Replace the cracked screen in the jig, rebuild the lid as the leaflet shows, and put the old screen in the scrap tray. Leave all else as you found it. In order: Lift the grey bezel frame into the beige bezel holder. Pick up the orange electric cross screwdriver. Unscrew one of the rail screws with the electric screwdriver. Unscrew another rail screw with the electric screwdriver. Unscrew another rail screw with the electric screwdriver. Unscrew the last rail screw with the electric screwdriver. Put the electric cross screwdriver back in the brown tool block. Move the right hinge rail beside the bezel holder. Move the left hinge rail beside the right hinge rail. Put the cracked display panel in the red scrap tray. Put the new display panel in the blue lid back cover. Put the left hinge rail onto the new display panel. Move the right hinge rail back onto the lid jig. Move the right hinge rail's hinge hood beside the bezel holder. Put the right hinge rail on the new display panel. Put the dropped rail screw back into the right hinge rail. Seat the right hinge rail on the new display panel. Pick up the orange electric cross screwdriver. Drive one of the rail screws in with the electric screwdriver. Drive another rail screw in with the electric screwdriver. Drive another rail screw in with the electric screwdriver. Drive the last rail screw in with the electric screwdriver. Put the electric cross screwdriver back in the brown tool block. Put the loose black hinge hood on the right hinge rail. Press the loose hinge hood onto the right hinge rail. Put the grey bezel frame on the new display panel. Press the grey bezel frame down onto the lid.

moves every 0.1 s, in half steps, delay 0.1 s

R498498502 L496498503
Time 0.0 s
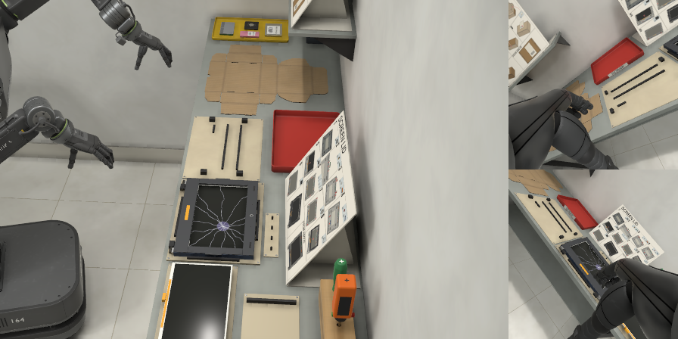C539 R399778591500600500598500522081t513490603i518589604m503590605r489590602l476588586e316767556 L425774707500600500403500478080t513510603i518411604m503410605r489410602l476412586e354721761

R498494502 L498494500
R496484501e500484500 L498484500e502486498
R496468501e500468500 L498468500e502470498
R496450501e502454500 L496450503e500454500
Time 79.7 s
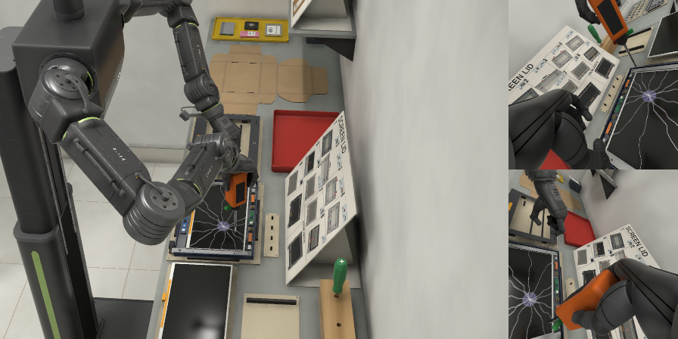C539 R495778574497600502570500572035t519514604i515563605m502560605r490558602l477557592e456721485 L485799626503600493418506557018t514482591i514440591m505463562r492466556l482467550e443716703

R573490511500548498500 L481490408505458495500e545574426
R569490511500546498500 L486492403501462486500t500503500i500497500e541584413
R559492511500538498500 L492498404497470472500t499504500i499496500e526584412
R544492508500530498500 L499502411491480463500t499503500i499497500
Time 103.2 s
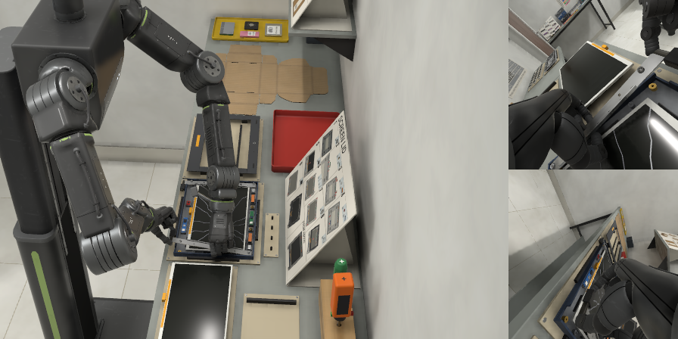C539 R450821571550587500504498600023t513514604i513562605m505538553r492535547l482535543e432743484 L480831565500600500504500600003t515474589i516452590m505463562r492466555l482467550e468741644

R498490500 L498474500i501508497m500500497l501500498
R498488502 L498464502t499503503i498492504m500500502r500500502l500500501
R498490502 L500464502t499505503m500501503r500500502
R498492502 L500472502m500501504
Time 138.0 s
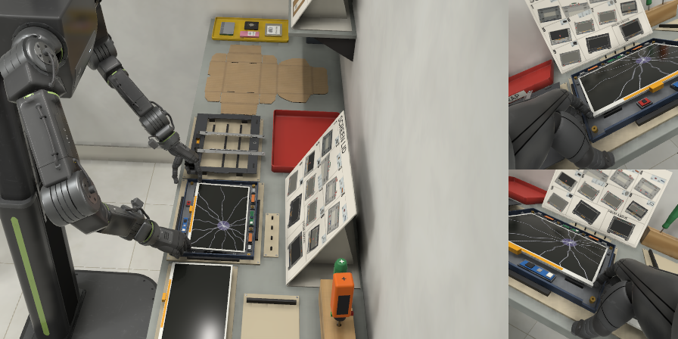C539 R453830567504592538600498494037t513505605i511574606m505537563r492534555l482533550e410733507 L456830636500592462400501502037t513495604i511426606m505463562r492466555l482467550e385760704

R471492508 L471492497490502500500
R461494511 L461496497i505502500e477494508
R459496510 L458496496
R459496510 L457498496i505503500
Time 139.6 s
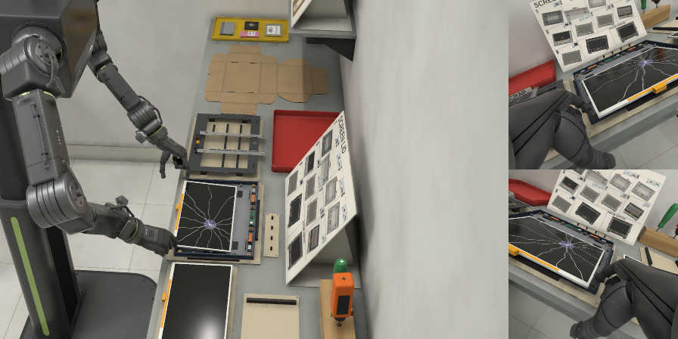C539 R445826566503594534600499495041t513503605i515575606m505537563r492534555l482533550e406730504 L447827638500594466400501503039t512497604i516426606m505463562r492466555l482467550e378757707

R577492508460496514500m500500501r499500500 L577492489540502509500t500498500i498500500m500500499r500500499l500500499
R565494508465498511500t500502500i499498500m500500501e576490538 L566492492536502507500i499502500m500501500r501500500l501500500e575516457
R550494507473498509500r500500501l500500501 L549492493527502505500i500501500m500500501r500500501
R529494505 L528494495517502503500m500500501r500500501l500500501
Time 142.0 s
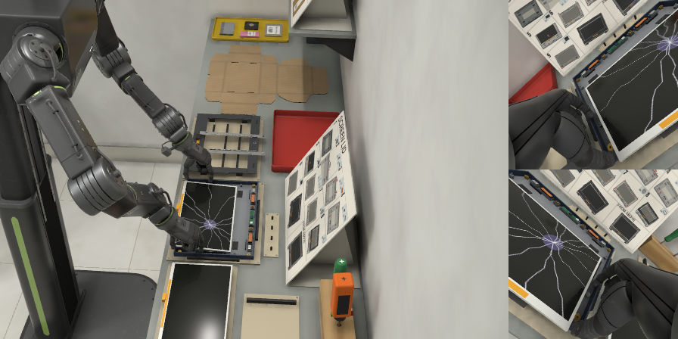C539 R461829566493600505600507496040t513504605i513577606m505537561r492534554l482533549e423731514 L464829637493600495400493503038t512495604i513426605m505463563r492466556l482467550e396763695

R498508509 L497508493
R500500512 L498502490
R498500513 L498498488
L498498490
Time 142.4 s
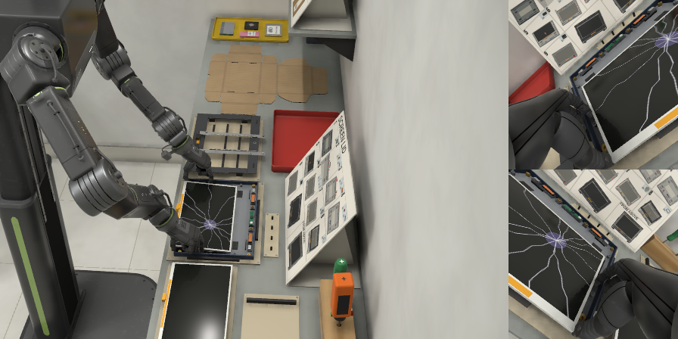C539 R461830567494600505600507496039t511505605i512577606m505537561r492534554l482533549e423732515 L464830636493600495400493503038t511495604i512426605m505463563r492466556l482467550e396763694

Lt503500500
R498498509
Lt505500500
hold
Lt506500501
Li503501501
Lt507499501
R499492506 L497492494
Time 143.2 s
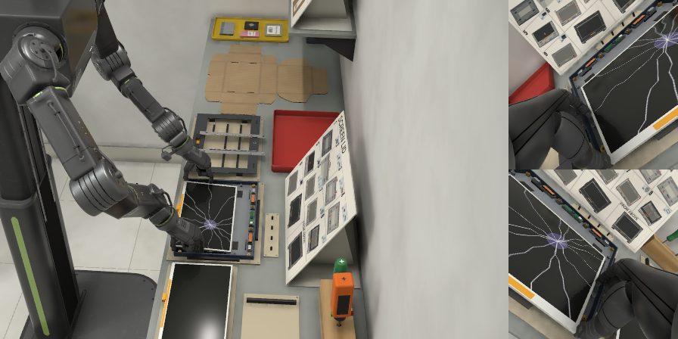C539 R461830567494600505600507496039t509505605i511577606m505537561r492534554l482533549e424732515 L464830635493600495400493503038t510495605i511426605m505463563r492466556l482467550e396763694

R497480507 L497480494t504500500i502501500m500500499r500500499l500500499
R497464507502500498500e504482487 L497464494499502496500t502500500i501501500
R496448509500500492500e501476482 L497448496499502492500
R495440507500500488500 L495440497498500488500m500500499r500500499
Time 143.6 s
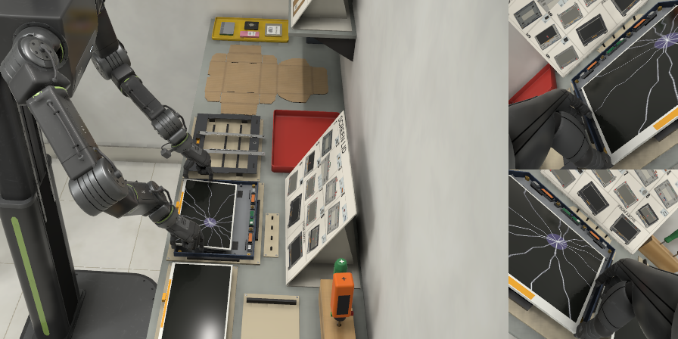C539 R461827567494600505600506495039t509505604i511577606m505537561r492534554l482533549e423730514 L464827635494600495400494503038t510495604i511427605m505463562r492466555l482467550e396763694

R496438509500498488500 L495438497498500488500
R497450507500498490500 L495450495498500490500
R499468506 L497468496
hold
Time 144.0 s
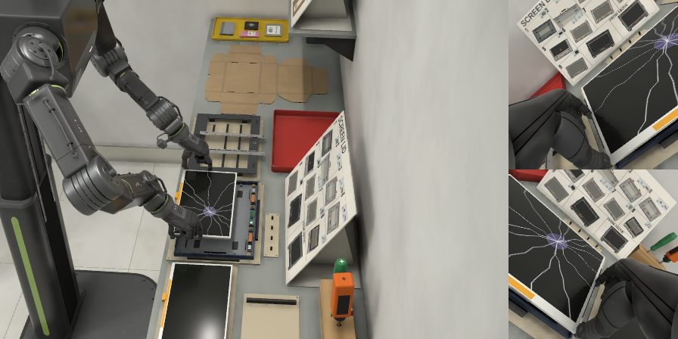C539 R461818567501600504600500495039t509505605i511577606m505537561r492534554l482533549e422727510 L463818635500600495400500503038t509495604i511427605m505463561r492466554l482467549e393762697

hold
hold
hold
hold
B502506500
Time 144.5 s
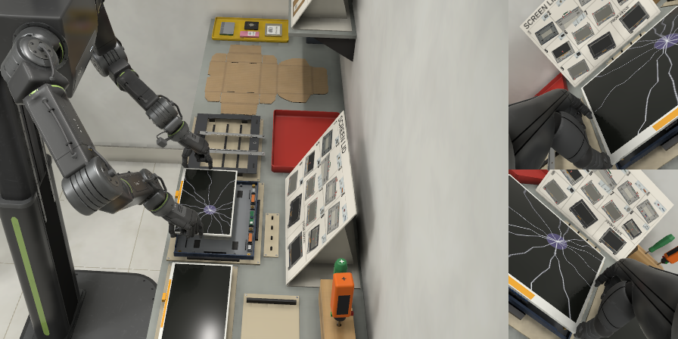C539 R461817567501600504600499495039t509505605i511577606m505537561r492534554l482533549e422726509 L464817635500600495400500503038t509495604i511427605m505463561r492466554l482467549e393762698

B506517500
B510529500
B514540500
R501496516 B518549501
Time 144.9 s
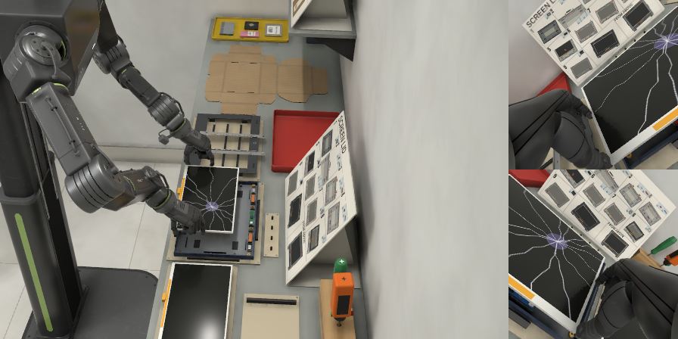C539 R463817572501600505600499495039t509505605i511577606m505537561r492534554l482533549e424726516 L466817640501600495400501503038t509495604i511427605m505463561r492466554l482467549e396762704

B520555501
B521559501
B522561500
B522560500
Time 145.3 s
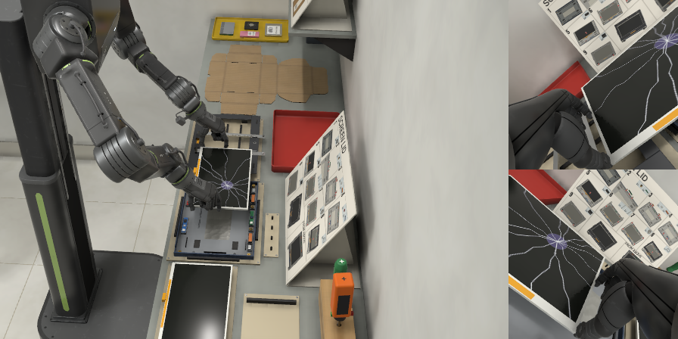C539 R473817596501600504600499496039t509505605i511577606m505537561r492534554l482533549e434726538 L476817664500600495400500503038t509495604i511427605m505463561r492466554l482467549e405762726

B520557500
B518551501
B515542501
B511532500
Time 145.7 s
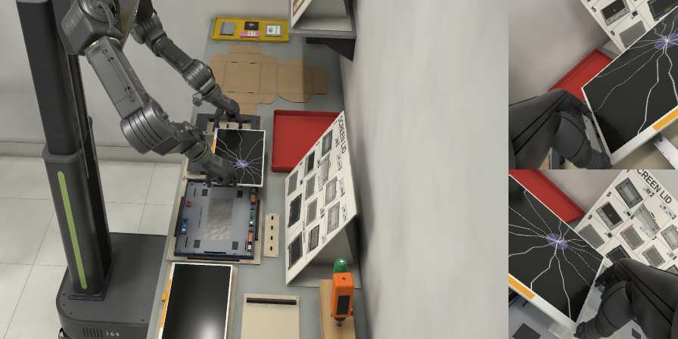C539 R483817620501600504600499496039t509505605i511577606m505537561r492534554l482533549e444726562 L486817688500600495400500503038t509495604i511427605m505463561r492466554l482467549e414762750

B507521500
hold
hold
hold
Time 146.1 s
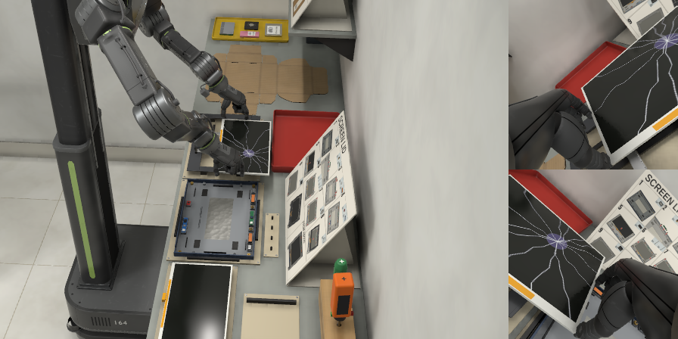C539 R487817630501600504600499496039t509505605i511577606m505537561r492534554l482533549e447726571 L489817698500600495400500503038t509495604i511427605m505463561r492466554l482467549e418762759

R505498528 L503498518500502498500 B500501500
R516498562502500498500 L514498550
R524498597 L525500587
R532498614e553536575 L532498604
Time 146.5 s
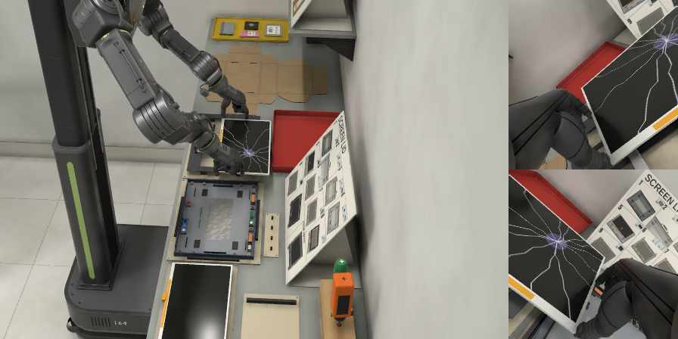C539 R487817632501600505600499496039t509505604i511577606m505537561r492534554l482533549e449727574 L490817700501600495400501503038t509495604i511427605m505463561r492466554l482467549e418761762

R550498613e559530585 L550498603500500498500
R570500601502498498500e559522588 L570498591
R592500578e554510581 L592500568
R608502557e551502574 L609500547500502498500
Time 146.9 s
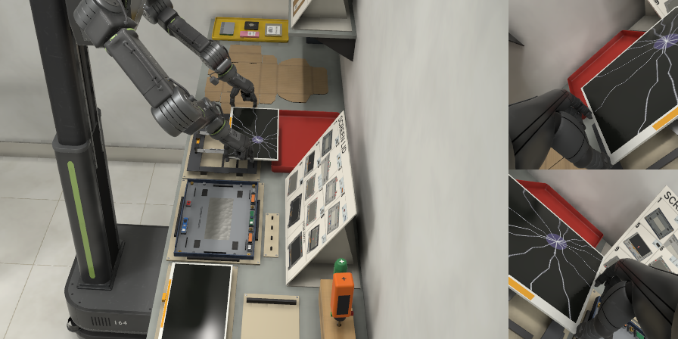C539 R497818651502600505600498496039t509505604i511577606m505537561r492534554l482533549e460733590 L500817720501600495400501503038t509495604i511427605m505463561r492466554l482467549e423755773

R619500537e547494566 L619502526
R624500521e542492563 L624502511
R624500511e539490564 L623502503500500498500
R615504507e533494567 L616504498
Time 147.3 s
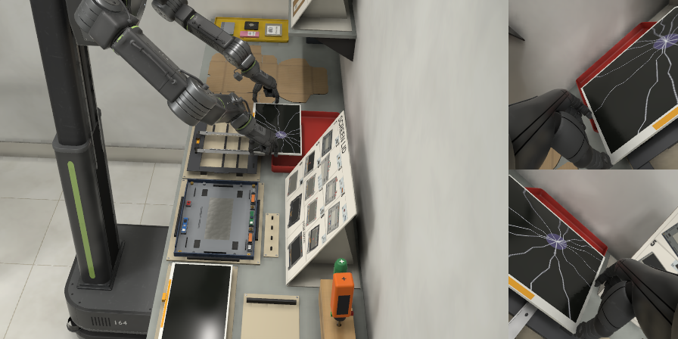C539 R517819657502600505600498496039t509505605i511577606m505537561r492534554l482533549e467732600 L520819725501600495400501503038t509495604i511427605m505463561r492466554l482467549e438753769

R591512505e524502565 L589512497
R560522505 L560520497
R530518507 L530518496
hold
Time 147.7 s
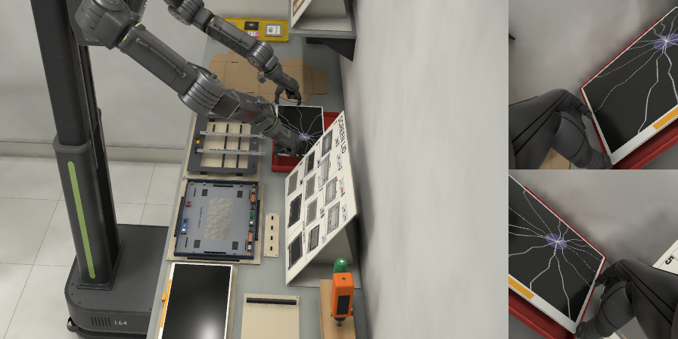C539 R532822657502600505600499496039t510505605i511577606m505537561r492534554l482533549e470732608 L534821726501600495400501503038t510495604i511427605m505463561r492466554l482467549e447752763

hold
hold
hold
R499508504500500498500 L501508494500502498500
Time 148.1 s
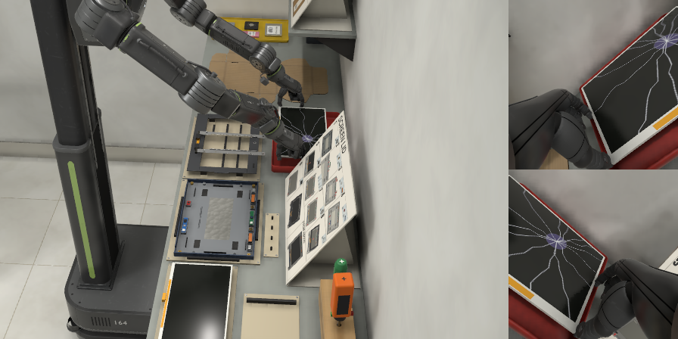C539 R533823657502600505600498496039t510505605i511577606m505537561r492534554l482533549e470733610 L535823726502600495400502503038t510495604i511427605m505463561r492466554l482467549e448753761

R499518504 L503518493
R499528504 L503528493
R499532504 L501534494
R497534505 L499534494
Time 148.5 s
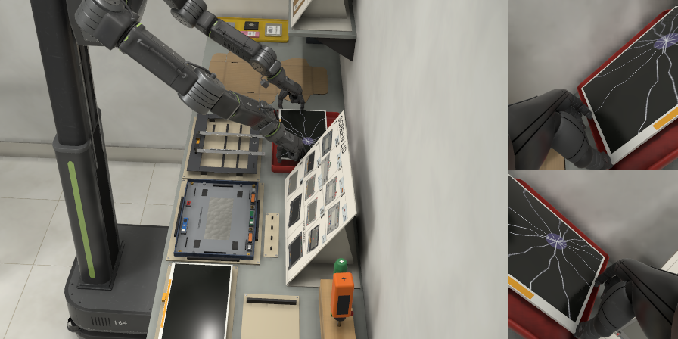C539 R533826657503600504600497495039t510505605i511577606m505537561r492534554l482533549e469735612 L536826726502600495400502504038t510495604i511427605m505463561r492466554l482467549e449753759

R497532505500500498500 L497532493
R495524505494500499500 L497522493508502499500
R497512507484500499500 L498512490516502497500
R498504509476500501500 L498502490524500498500
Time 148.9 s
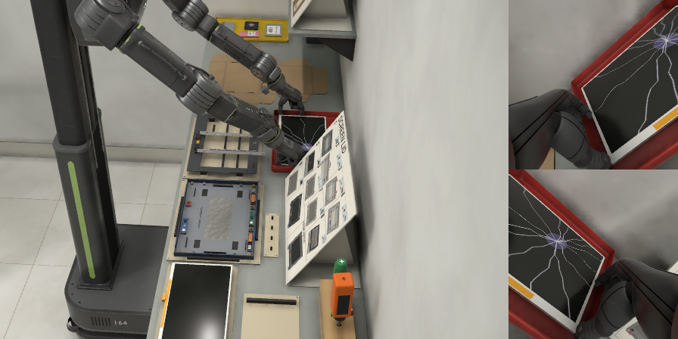C539 R534832657503600503600497495039t510505605i511577606m505537561r492534554l482533549e467739617 L536832726502600496400502504038t510495604i511427605m505463561r492466554l482467549e450754755

R498500509472500501500 L498500490526500497500
R498500509474500501500 L496500491526500499500
R497502507478500500500 L498500490522500500500
R496500501486498499500 L498500498516502499500t503500500i502500500
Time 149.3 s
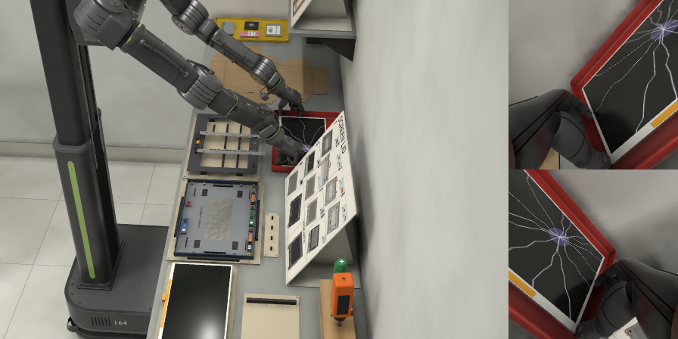C539 R534832658502599487600497495040t510504604i511577606m505537561r492534554l482533549e468739626 L536832726503599512400502504037t510495604i511427605m505463561r492466554l482467549e451755750

R494496491 L499496506t503501500i502499500m500500501r500500501
R496480491e512484479 L497478507t503502500i502498500l500500501
R497460493t502500500 L497458505
R497446496 L496444503i500498500m500500501
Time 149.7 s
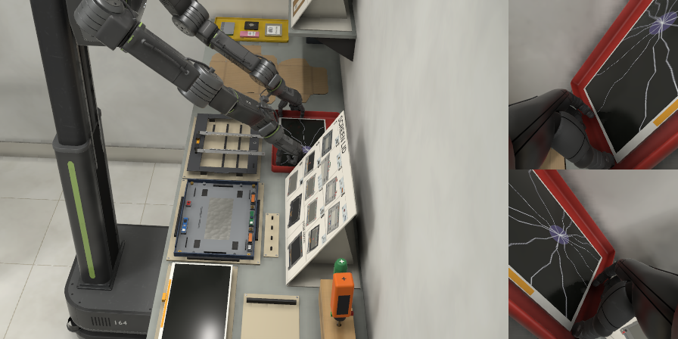C539 R533832657502598482600497496040t512505605i513577606m505537561r492534554l482533549e468739625 L536832726503598517400502505039t512496604i513426605m505463562r492466555l482467549e451755750

R496444499 L496446501e500490531
R498460498t500498500i499499499m500500502r500500502l500500501 L498462500
Rt500501500i499502500m500500501r500500501 L498480500
Rt500501500i500501500
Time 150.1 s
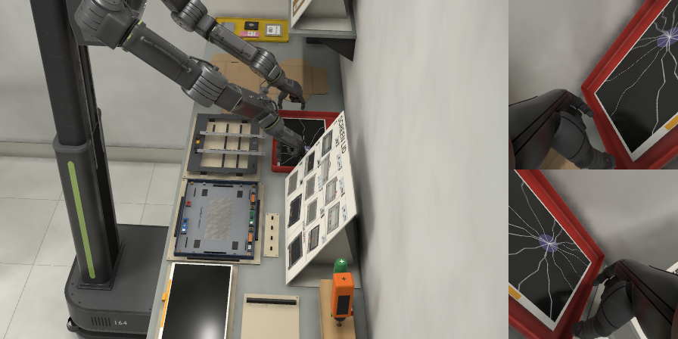C539 R533823656503598482600496496040t513504605i513576606m505537561r492533554l482533549e471733618 L536823727504598517400503505041t513497604i513424605m505463562r492466555l482467550e450754756

R498498498t501500500i500499500
Rt500499500 L498498498
Rt500499500m500500499
Rr500500499l501500499
R498498498
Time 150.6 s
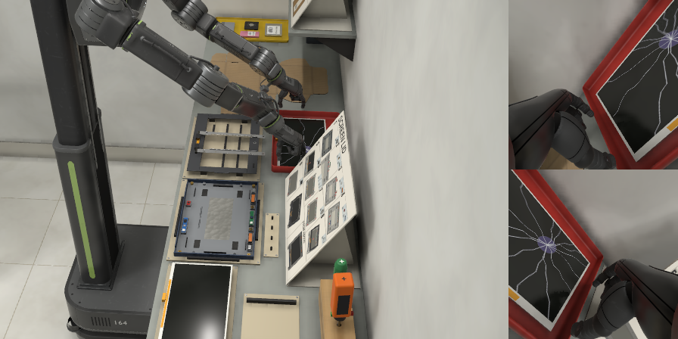C539 R533823656503598482600497496040t513504605i512575606m505537561r492534555l482533549e471733617 L536823727503598517400503505041t513497604i513424605m505463563r492466555l482467550e450754756

R497498496m500500501r500500501l500500501 L499498496
Rm500500501r500500501l500500501
Rm500500499r500501500l500501500
Rm500500499l500500499
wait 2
